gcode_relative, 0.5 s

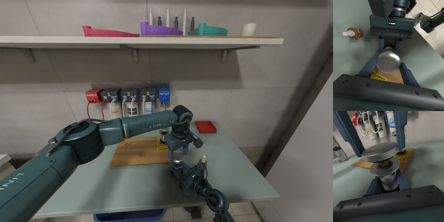R 476 -99 41, 84 51 -18, 52 -86 -1, 40. L 472 -102 119, 3 2 -100, -40 92 1, 64. Base. Camera 120 -10 523, 89 -10 -45, -11 -99 0

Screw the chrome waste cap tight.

T1 G91 G1 X0.0 Y0.0 Z0.0 A0.0 B0.0 C0.0 S30.0
T2 G91 G1 X0.3 Y0.3 Z0.4 A0.4 B1.9 C-49.6 S60.0
